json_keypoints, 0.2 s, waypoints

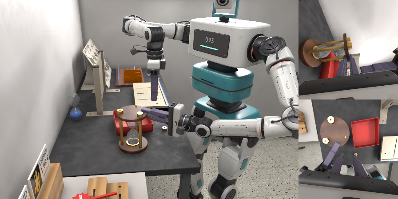R 407 -46 214, -1 0 -100, -64 -77 0, 37. L 471 -24 161, 45 -89 0, 0 0 100, 10. Base. Camera 977 748 645, -51 -75 -42, -83 56 0
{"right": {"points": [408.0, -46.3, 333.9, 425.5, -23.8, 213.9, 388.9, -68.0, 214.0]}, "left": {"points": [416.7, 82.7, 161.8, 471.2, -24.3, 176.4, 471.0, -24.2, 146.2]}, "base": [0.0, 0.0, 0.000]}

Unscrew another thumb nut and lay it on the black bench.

{"right": {"points": [449.4, -26.6, 334.9, 474.4, -15.7, 214.9, 424.6, -37.7, 214.9]}, "left": {"points": [416.6, 82.6, 162.4, 471.0, -24.3, 173.1, 471.0, -24.3, 151.7]}}
